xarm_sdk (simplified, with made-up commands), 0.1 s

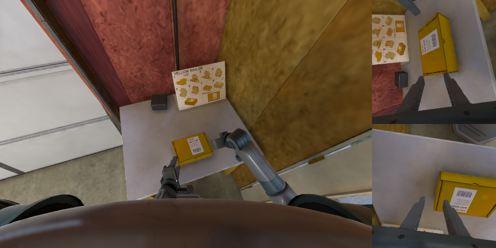R 467 -177 157, 38 13 -91, -31 95 0, 46. L 344 49 159, 74 -8 -66, -66 -22 -72, 50. Base. Head 0 57. Camera 121 -1 893, 54 0 -84, 0 -100 0
right.set_servo_cartesian([467.0, -177.4, 156.7, 179.8, 23.9, -162.2])
right.set_gripper_position(308)
left.set_servo_cartesian([343.8, 49.4, 159.0, -132.9, -12.5, -85.1])
left.set_gripper_position(331)
base.move(0.0, 0.0, 0.0)
head.move(-0.1, 57.3)

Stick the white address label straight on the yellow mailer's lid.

finish()
